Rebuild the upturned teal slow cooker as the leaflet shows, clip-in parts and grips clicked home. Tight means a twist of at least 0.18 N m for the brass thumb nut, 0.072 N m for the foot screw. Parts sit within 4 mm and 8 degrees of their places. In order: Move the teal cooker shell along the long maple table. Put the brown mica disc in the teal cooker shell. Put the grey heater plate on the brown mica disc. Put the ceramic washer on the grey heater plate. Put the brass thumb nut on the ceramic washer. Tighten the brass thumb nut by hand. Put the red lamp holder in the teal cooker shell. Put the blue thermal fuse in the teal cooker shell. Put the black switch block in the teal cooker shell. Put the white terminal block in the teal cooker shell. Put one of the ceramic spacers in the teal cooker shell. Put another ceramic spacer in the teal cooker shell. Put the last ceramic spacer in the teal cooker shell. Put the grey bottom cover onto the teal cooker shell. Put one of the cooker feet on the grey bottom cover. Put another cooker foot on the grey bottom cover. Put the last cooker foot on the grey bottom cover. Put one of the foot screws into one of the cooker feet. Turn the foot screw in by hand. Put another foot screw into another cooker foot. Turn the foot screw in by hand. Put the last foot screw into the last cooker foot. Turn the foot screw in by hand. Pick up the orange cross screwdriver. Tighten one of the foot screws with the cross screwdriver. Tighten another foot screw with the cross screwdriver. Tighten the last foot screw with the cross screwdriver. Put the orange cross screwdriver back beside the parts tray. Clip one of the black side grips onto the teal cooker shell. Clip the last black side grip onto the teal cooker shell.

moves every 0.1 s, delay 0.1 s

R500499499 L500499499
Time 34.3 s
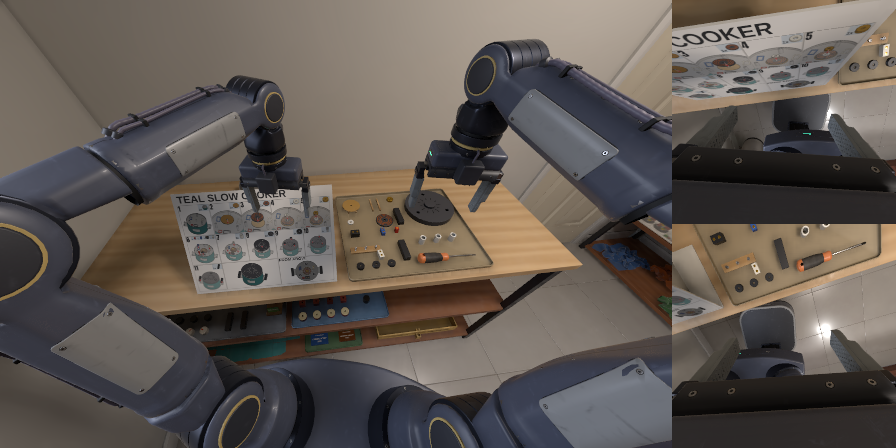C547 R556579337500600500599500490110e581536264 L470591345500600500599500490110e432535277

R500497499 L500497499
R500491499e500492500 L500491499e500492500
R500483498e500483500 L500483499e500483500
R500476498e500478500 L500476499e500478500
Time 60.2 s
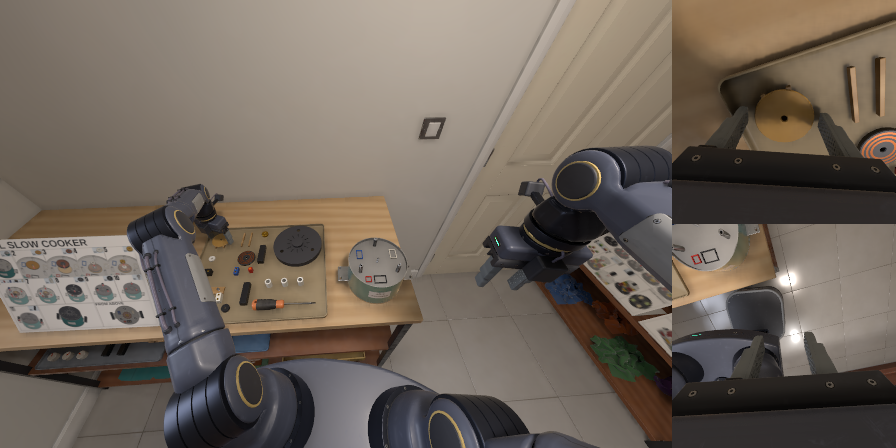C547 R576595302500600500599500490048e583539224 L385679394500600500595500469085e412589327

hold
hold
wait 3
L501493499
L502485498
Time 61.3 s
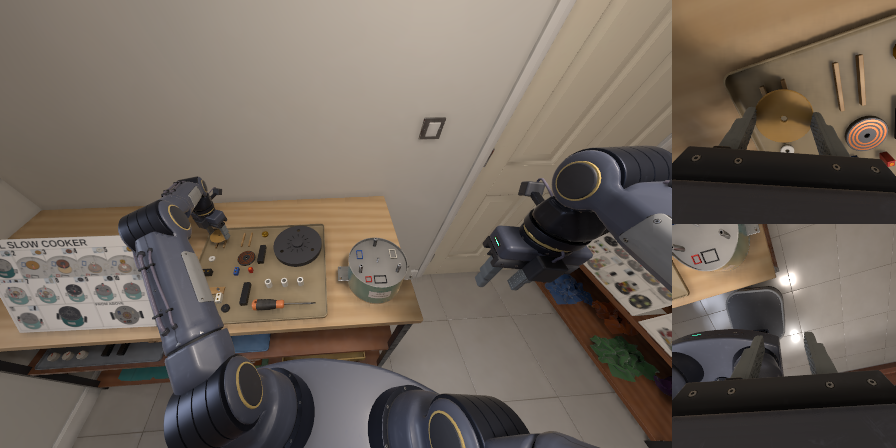C547 R576595302500600500599500490048e583539224 L387669393500600500595500468065e413582324

L543474487500504500500
L549481486500505500500
L551486485499505500500
L551487485499505500500
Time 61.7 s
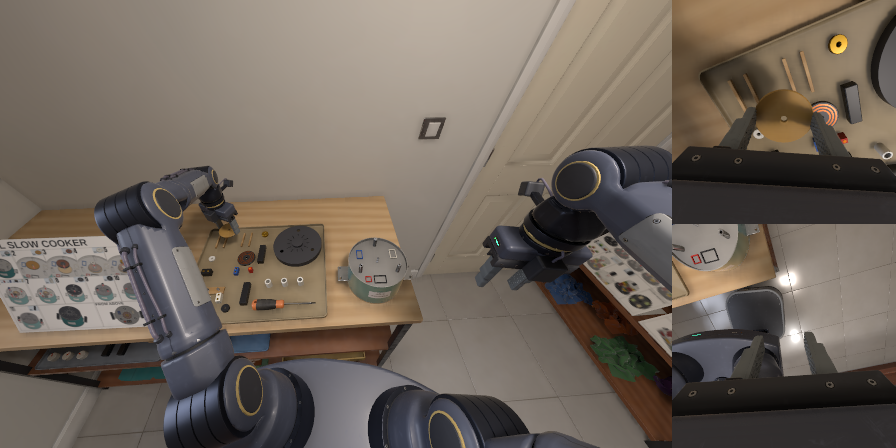C547 R576595302500600500599500490048e583539224 L404658389500600501593500462065e420566318

L552488485500505500500
L550488485500504499500
L551488485500505499500
L550488485500505500500
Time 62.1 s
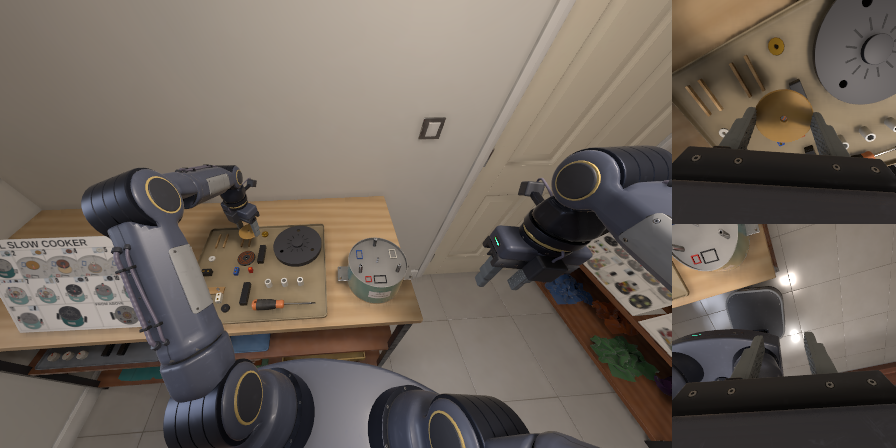C547 R576595302500600500599500490048e583539224 L426653383500600500590500456065e427557313

L550488485500505500500
L551488485500504500500
L550488486499504500500
L551488485499505500500
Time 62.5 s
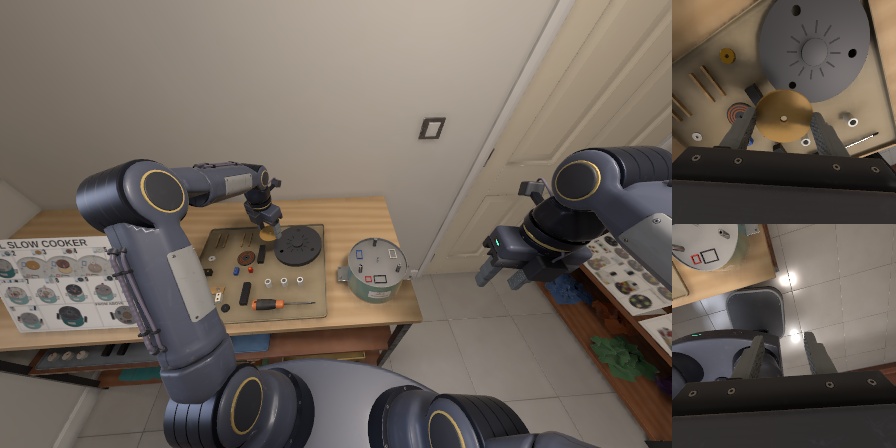C547 R576595302500600500599500490048e582539224 L447648377500600501587501450065e434550310

L551488485500505499500
L552488485500505499500
L550489485500505500500
L550490485500505500500
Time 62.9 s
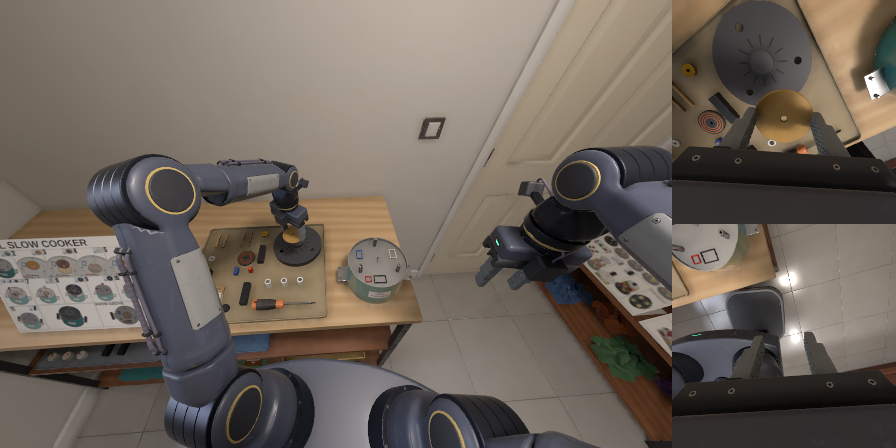C547 R576595302500600500599500490048e582539224 L469643371500600500583500444065e441547308

L550491485500505500500
L551492485500505500500
L551494485500505500500
L552495485500505499500
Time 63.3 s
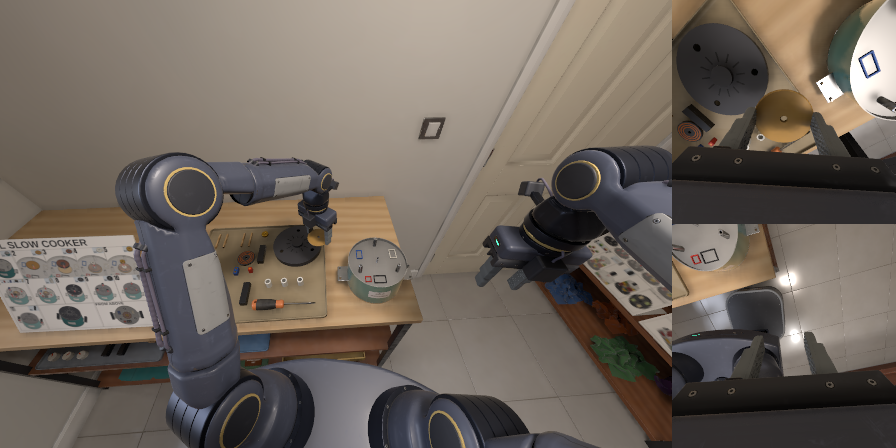C547 R576595302500600500599500490048e582539224 L490639365499600500578501438065e450546308

L552496485500505499500e523505507
L551497485500504499500
L550499485500504500500
L549500485500505500500
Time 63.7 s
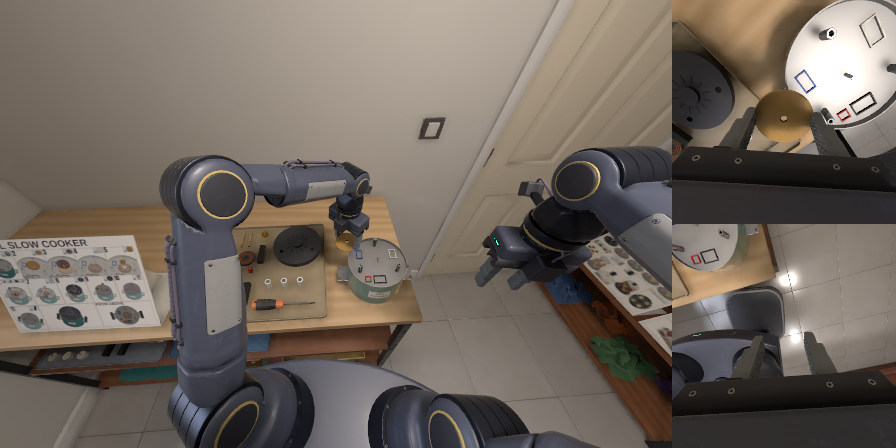C547 R576595302500600500599500490048e582539224 L513638360500600500574500433065e461548310

L548501486500505500500
L541503488500504499500
L526507492
L510510496
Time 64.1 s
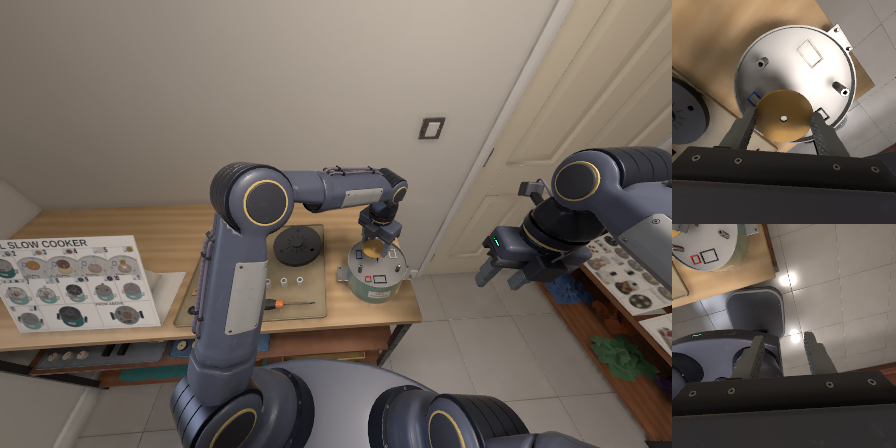C547 R576595302500600500599500490048e582539224 L533639354499600500569500428065e473552312

L501507498
hold
hold
hold
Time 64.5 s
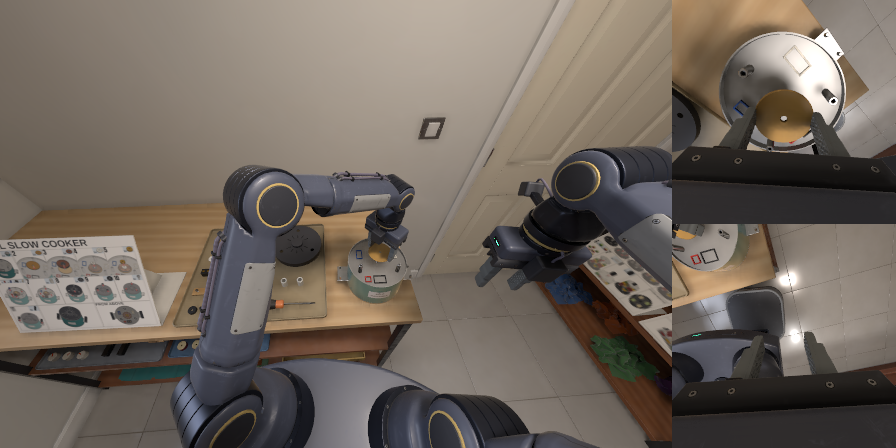C547 R576595302500600500599500490048e582539224 L536642353500600500569500428065e476553312

hold
L498499500
L497500500
hold
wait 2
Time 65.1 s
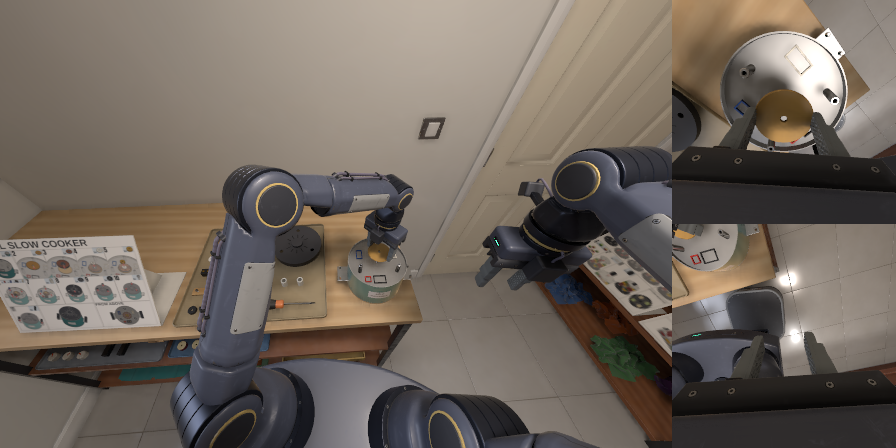C547 R576595302500600500599500490048e582539224 L535642353500600500569500428065e475553312

L499503499
L499508499
L499513499501500501500
L499515499
L499512499
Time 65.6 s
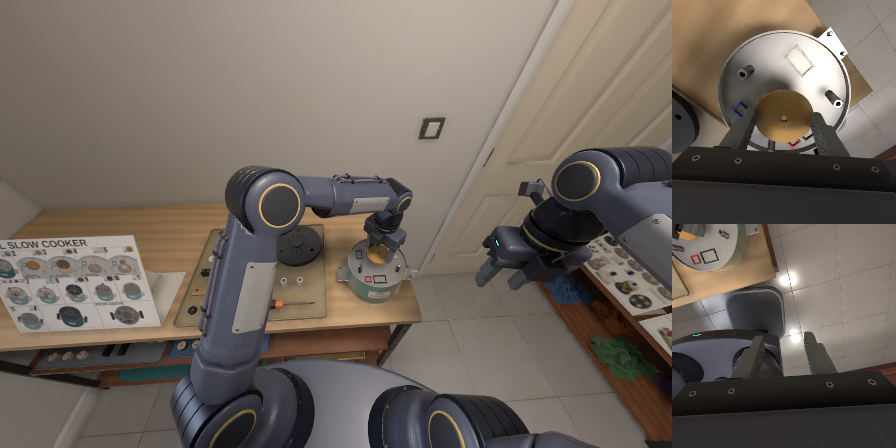C547 R576595302500600500599500490048e582539224 L535645353500600500569500428065e476554313

L499508499
L499505499
L499504499
hold
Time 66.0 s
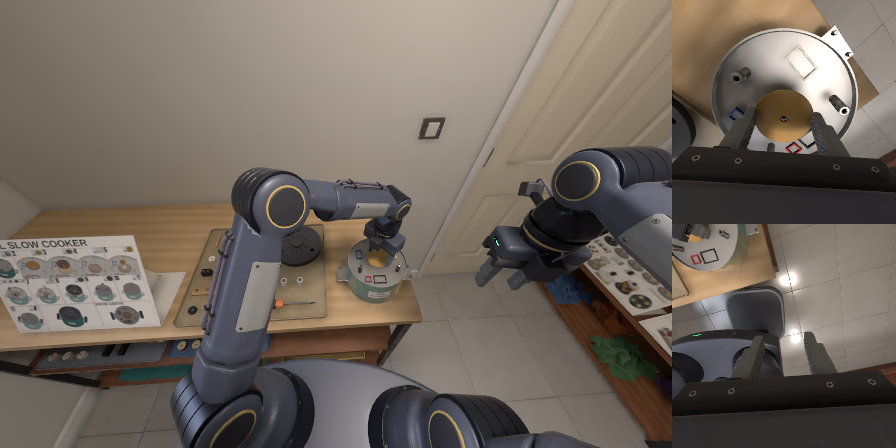C547 R576595302500600500599500490048e582539224 L535650353499600501569501428065e478555314

hold
L499499499
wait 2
L499502499
L499506499
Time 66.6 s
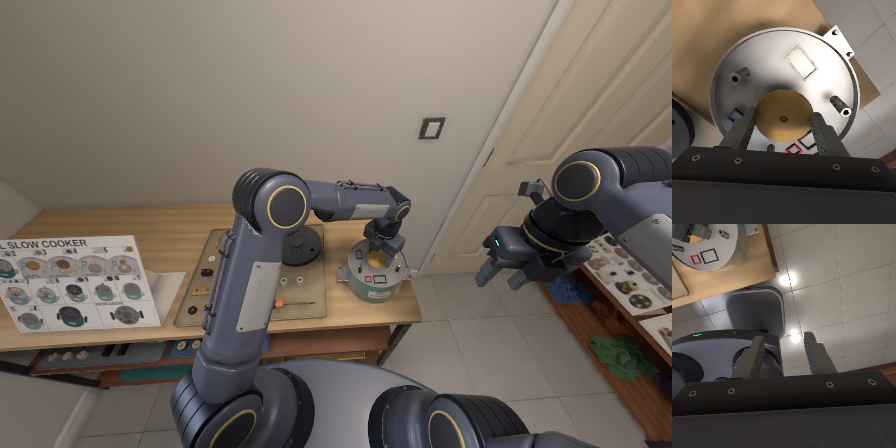C547 R576595302500600500599500490048e582539224 L535651353499600501569501428065e478556314

L499510499
L499511499
L499509499
L499505499
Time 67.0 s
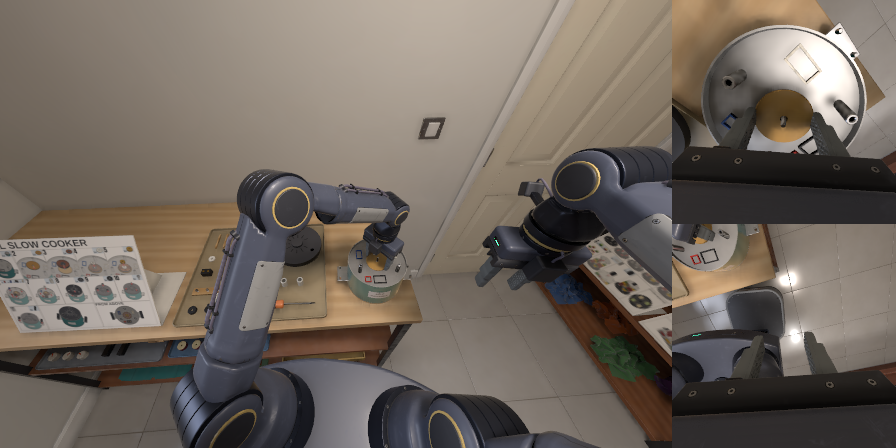C547 R576595302500600500599500490048e582539224 L535655353499600501569501428065e479557315

hold
L499500499
hold
hold
L499500499500500500512
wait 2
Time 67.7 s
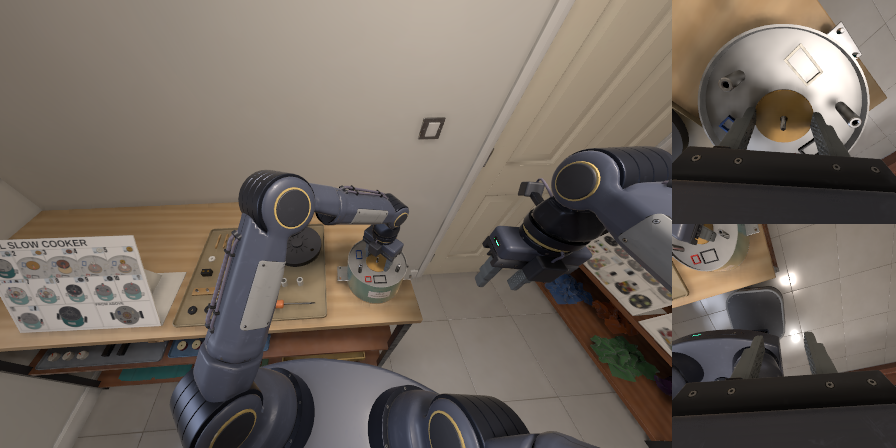C547 R576595302500600500599500490048e582539224 L535656353499600501569501428065e479557316

hold
L499499500
hold
L499495499
L499489499
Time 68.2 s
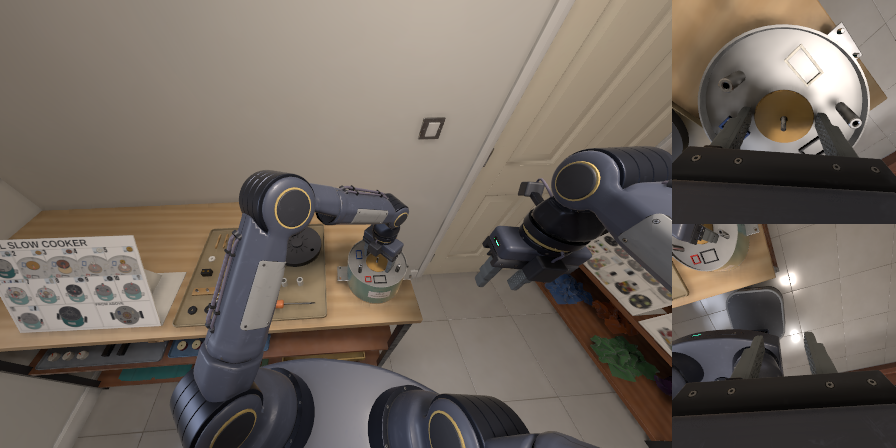C547 R576595302500600500599500490048e582539224 L535656353499600500569501428077e479558316

L496478500
L490466500500501500500
L479461502500502499500
L465467505499503499500
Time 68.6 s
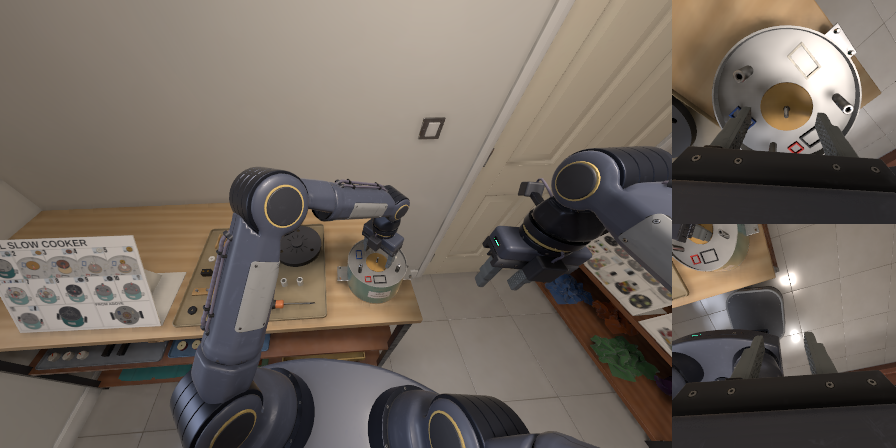C547 R576595302500600500599500490048e582539224 L533647354499600501569501427077e476554313

L452478507499503500500
L447491508500503500500
L445499508500504500500
L444504509500504500500
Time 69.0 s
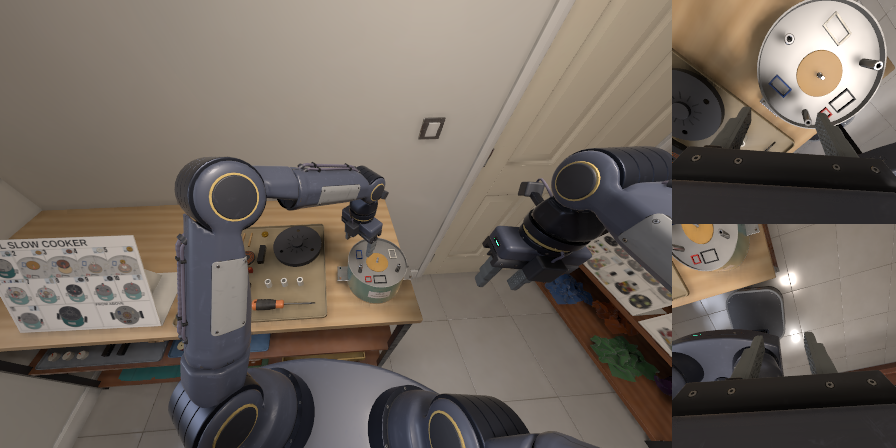C547 R576595302500600500599500490048e582539224 L516638356500600500566500424077e461547309

L445506509500504501500
L445508508500504501500
L445510508500504500500
L446511508500503500500
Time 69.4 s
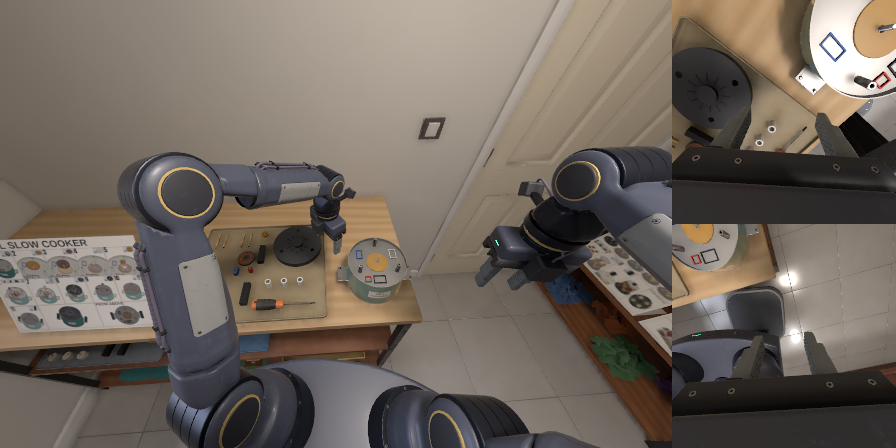C547 R576595302500600500599500490048e582539224 L493640360500600500561500421077e448546307

L445513509500503500500
L446515508500504500500
L447515508500504500500
L447515508500504501500
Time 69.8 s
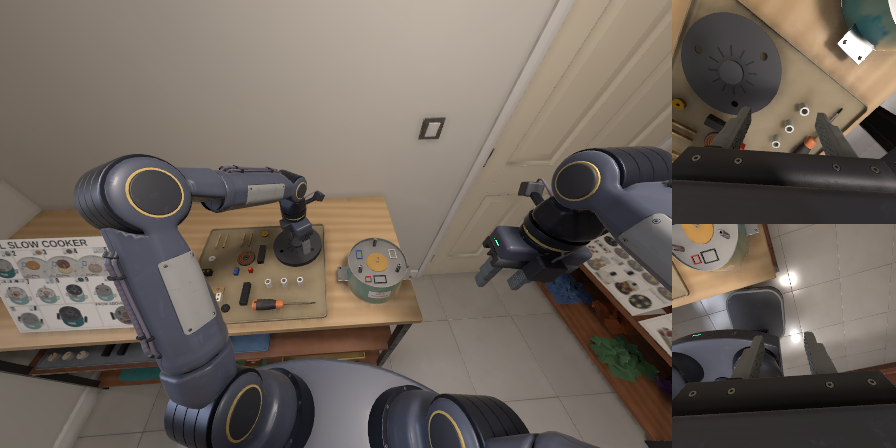C547 R576595302500600500599500490048e582539224 L470646364501600500556499417077e438546305

L448515508500503501500
L448516508501503500500
L449515508501504500500
L447516508500504500500
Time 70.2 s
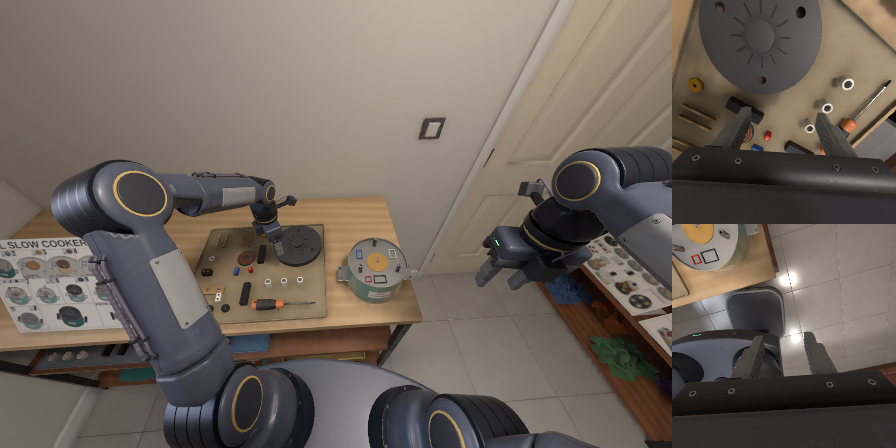C547 R576595302500600500599500490048e582539224 L448653368500600500552500415077e429549306

L447516508500504500500
L449516508500504501500
L455521507501503501500
L467526505501502500500
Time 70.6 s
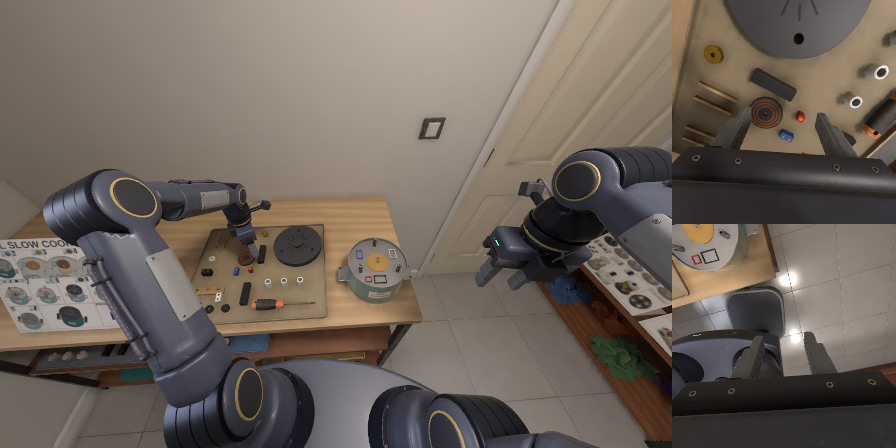C547 R576595302500600500599500490048e583539224 L425660371500600500547499411077e421555308

L482526502
L492521500
L498512499
L500505499500500501500
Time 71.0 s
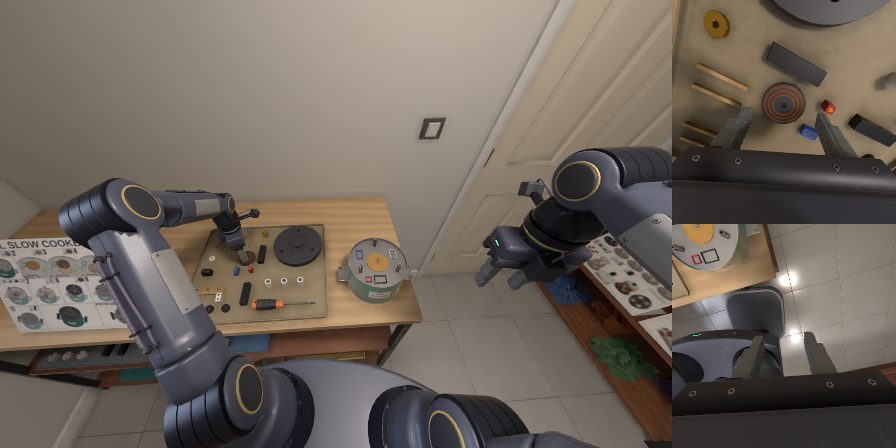C547 R576595302500600500599500490048e583539224 L416671373501600500545500411077e417562312

hold
hold
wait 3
L501499499
hold
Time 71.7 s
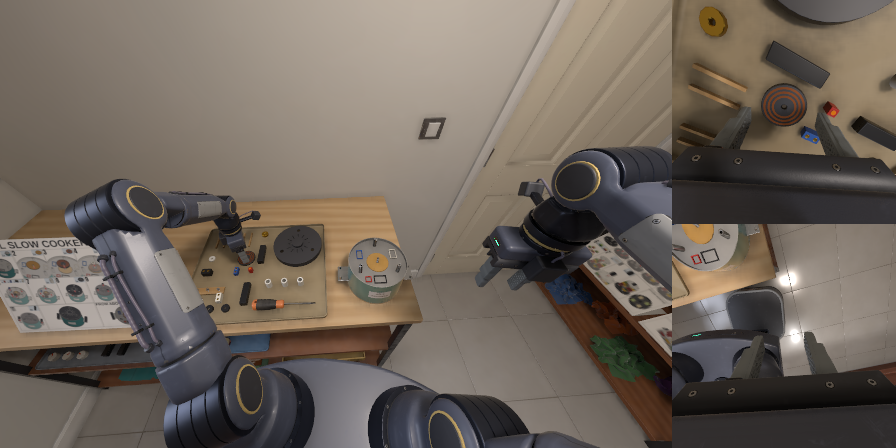C547 R576595302500600500599500490048e583539224 L416672373500600500545500411077e417562313

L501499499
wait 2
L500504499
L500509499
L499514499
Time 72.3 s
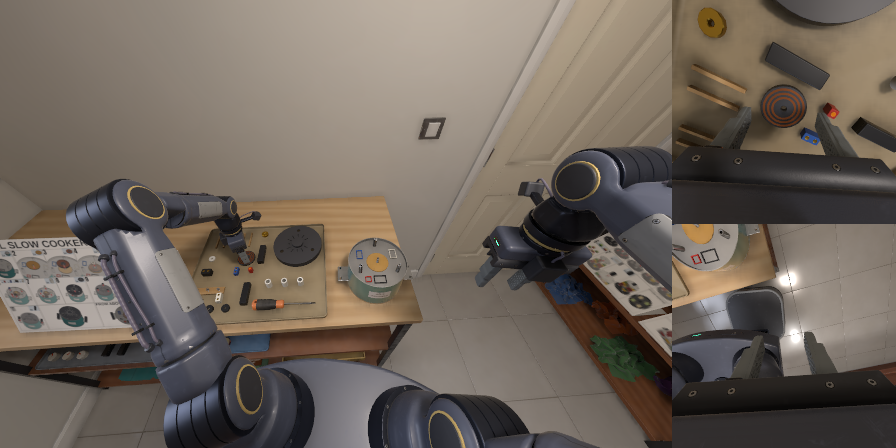C547 R576595302500600500599500490048e583539224 L416673373500600500545500411077e417563314

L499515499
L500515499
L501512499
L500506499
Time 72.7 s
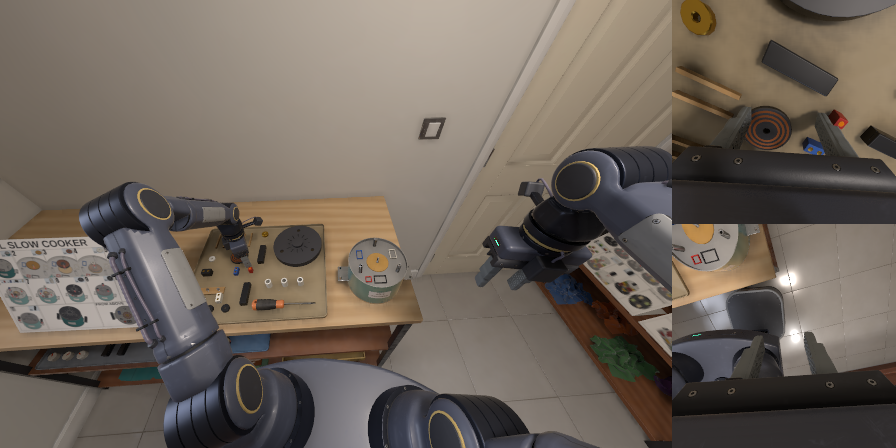C547 R576595302500600500599500490048e582539224 L416680373500600500545501411077e416567317

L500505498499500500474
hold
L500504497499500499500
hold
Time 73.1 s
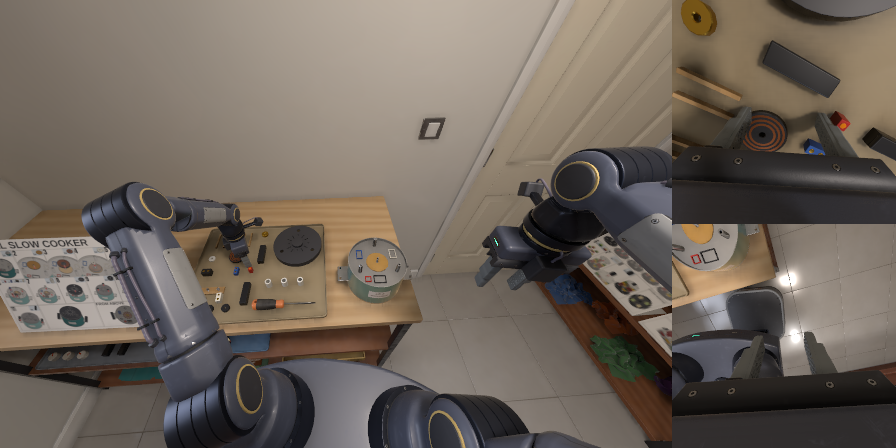C547 R576595303500600500599500490048e582539225 L415680374499600501545501411077e416567317

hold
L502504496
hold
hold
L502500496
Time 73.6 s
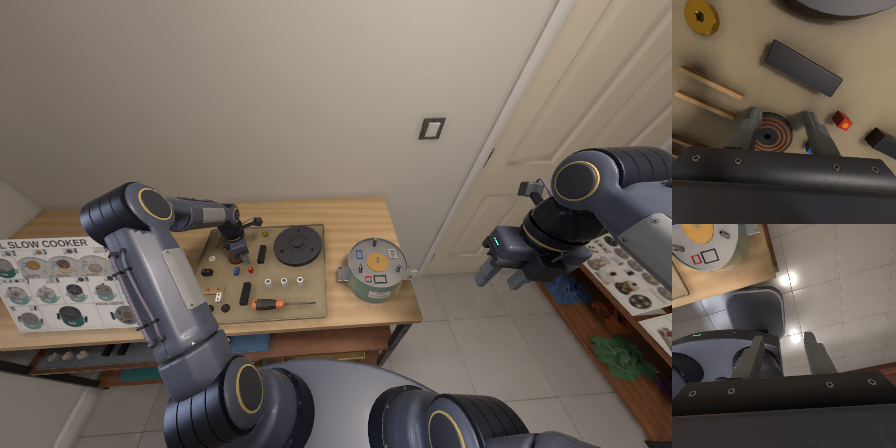C547 R576595303500600500599500490048e583539224 L415680374499600502545502411052e416566317

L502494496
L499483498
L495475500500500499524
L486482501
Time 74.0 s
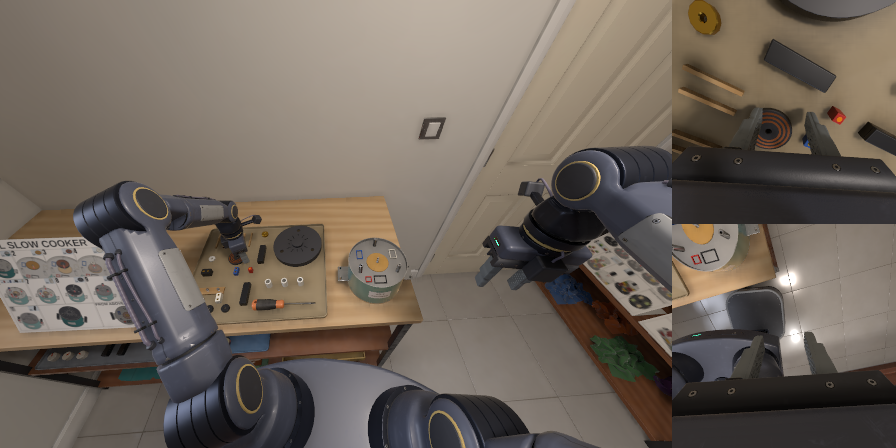C547 R576595302500600500599500490048e583539224 L415675373500600500545500411051e417565315

L478495502
L480502503
L487503502
L494501500
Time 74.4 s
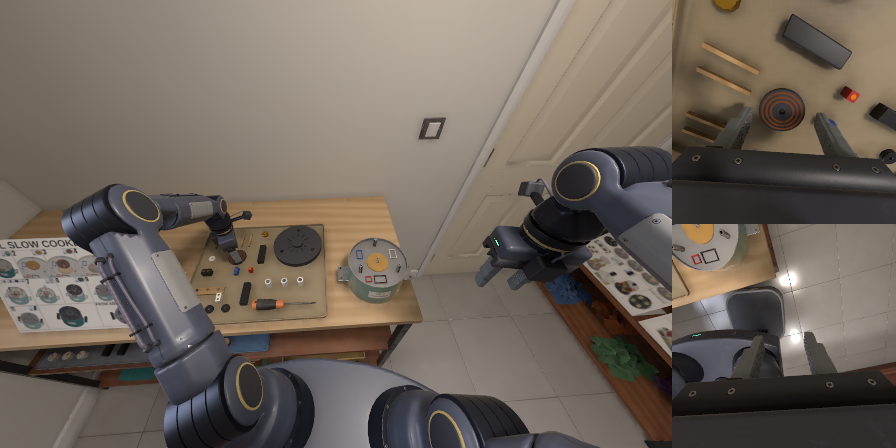C547 R576595302500600500599500490048e583539224 L408673374501600500545500411075e414565313

hold
hold
hold
L501503498500500501500
L501507498
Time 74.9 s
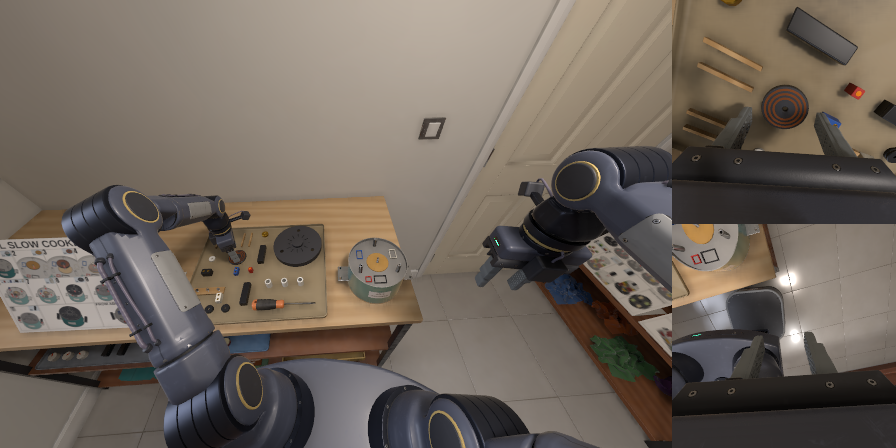C547 R576595302500600500599500490048e583539224 L406674374500600500545500411075e413566313

L501512498
L500514499
L499512499
L500509499
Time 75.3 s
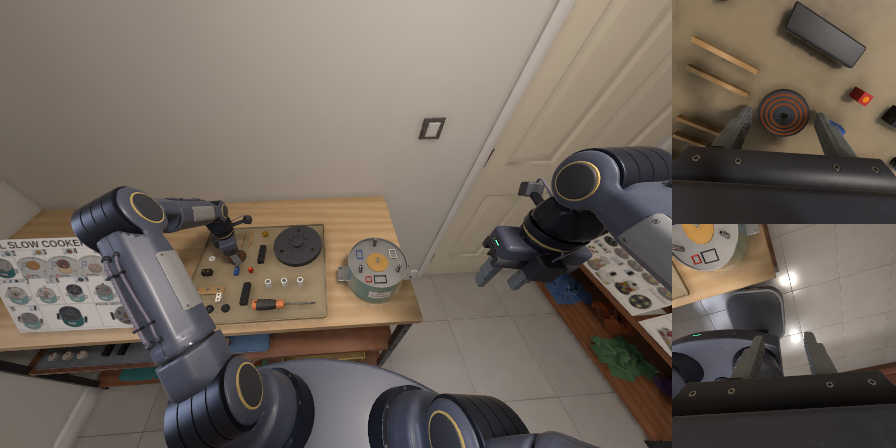C547 R576595302500600500599500490048e583539224 L407679374500600500545500411075e413568315

L500505499
L500501499500500500500
hold
L501499499500500500476
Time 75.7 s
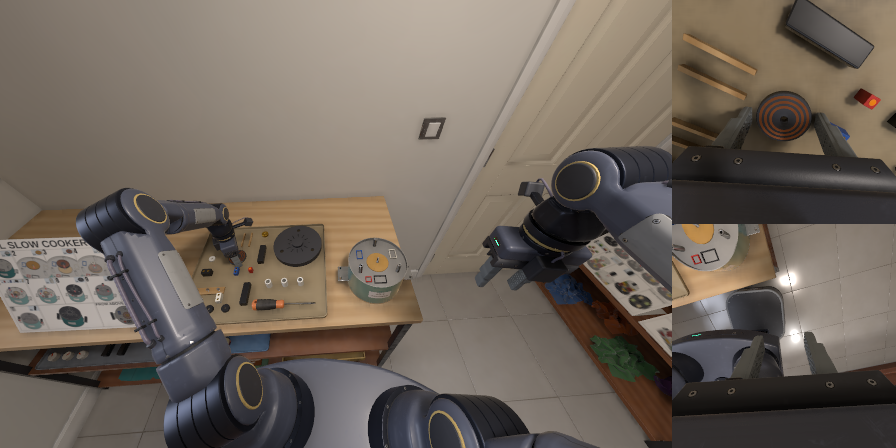C547 R576595302500600500599500490048e583539224 L406681374500600500545500411075e413569316

hold
hold
hold
hold
hold
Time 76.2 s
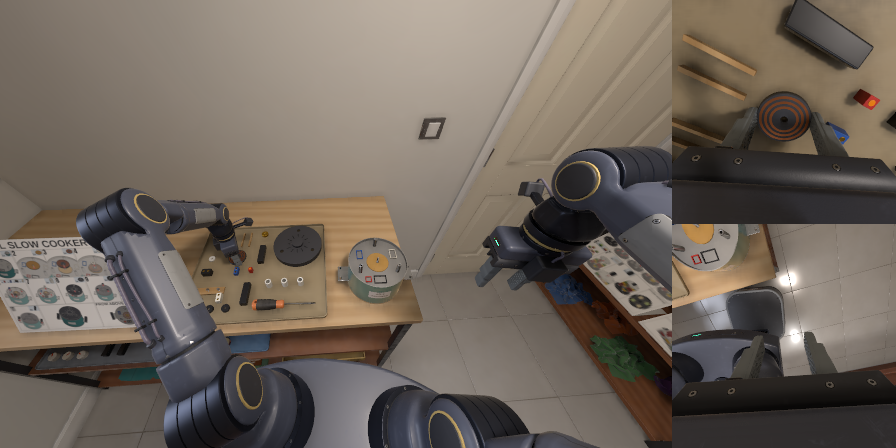C547 R576595302500600500599500490048e583539224 L407681374500600500545500411063e413569316

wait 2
L500493499
L501485499
L505472499
L511463497
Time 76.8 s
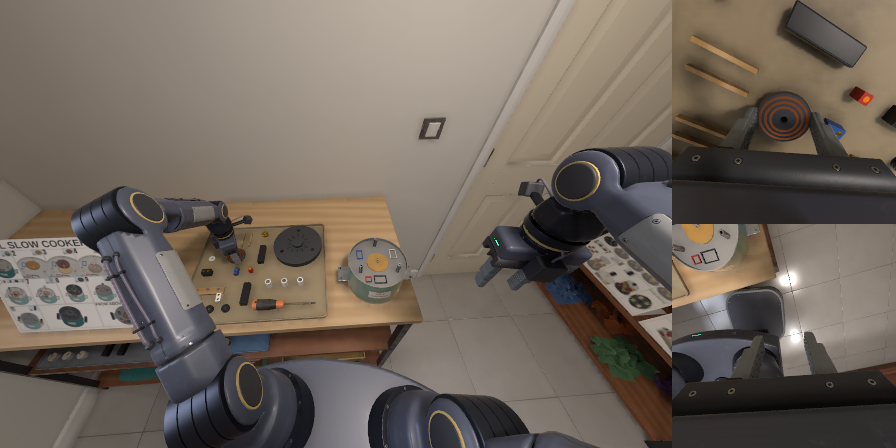C547 R576595302500600500599500490048e583539224 L407677374500600500545500411063e413568315

L522459495
L533462493
L543469492
L548478492
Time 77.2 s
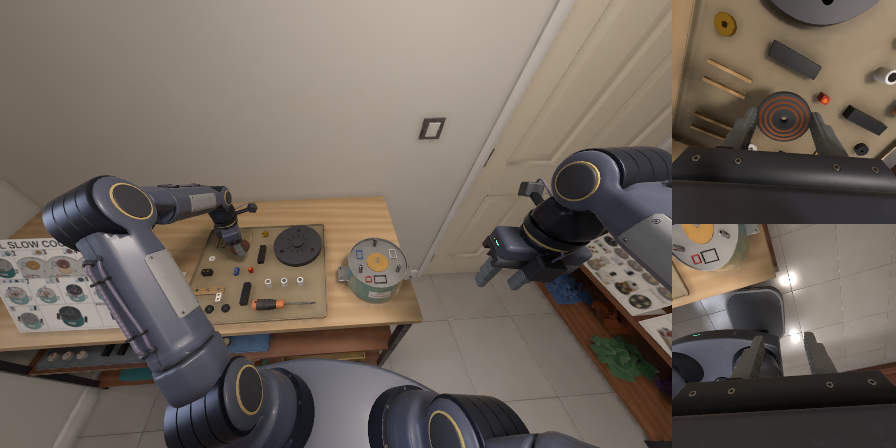C547 R576595302500600500599500490048e583539224 L417661372499600500545501411063e418558309

L550483491
L550483491500499499500
L551483491
L551484491
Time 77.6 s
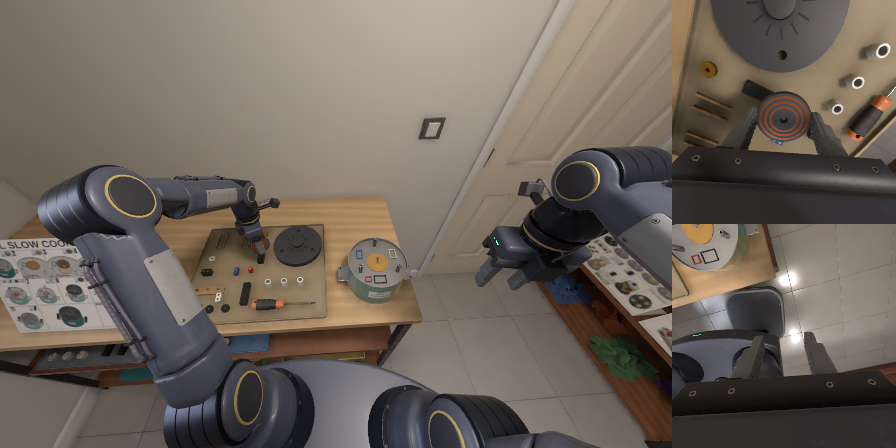C547 R576595302500600500599500490048e583539224 L439654369500600500546500411063e425551306

L550485490
L551484490
L550484491500499500500
L549484491
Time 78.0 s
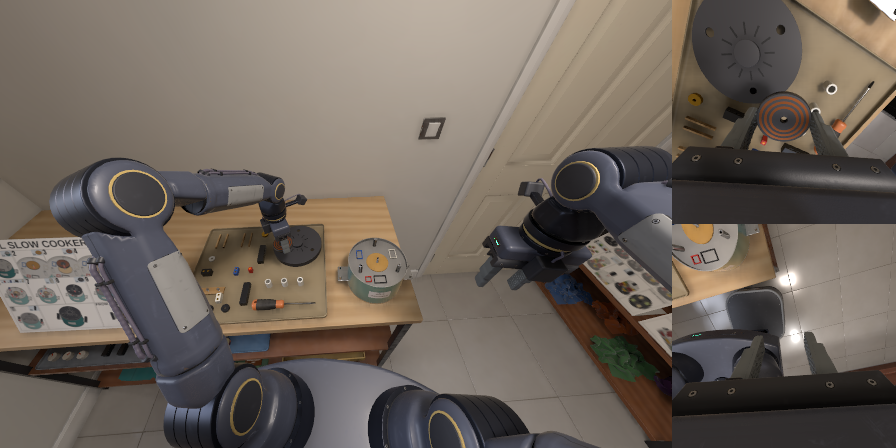C547 R576595302500600500599500490048e582539224 L463647365500600500546500411063e435547304

L550485490
L551485490
L551487491
L551489491
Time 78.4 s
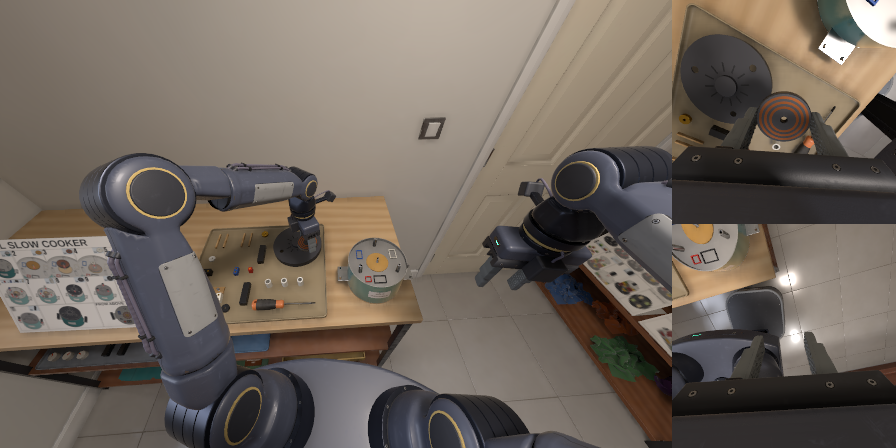C547 R576595302500600500599500490048e582539224 L482641362500600500546500411063e441545305

L551492491
L552494490500499500500
L551495491e526507510
L552497490
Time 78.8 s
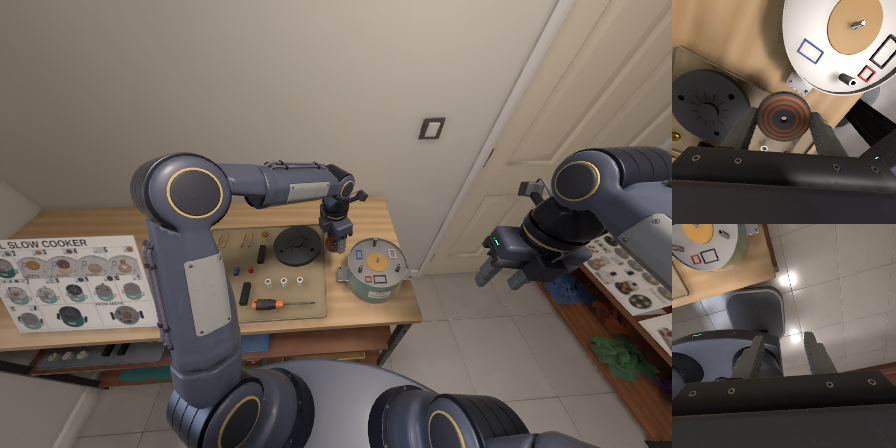C547 R576595302500600500599500490048e582539224 L504638358499600500547500412063e452546308

L551498491
L552499490
L546501491
L540503492
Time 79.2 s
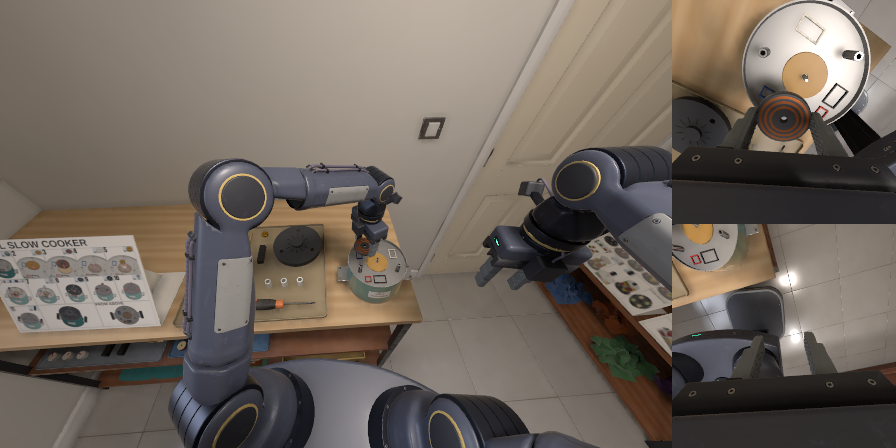C547 R576595302500600500599500490048e582539224 L526638355499600500547500412063e465550312

L526507495
L511510497
L501507499
hold
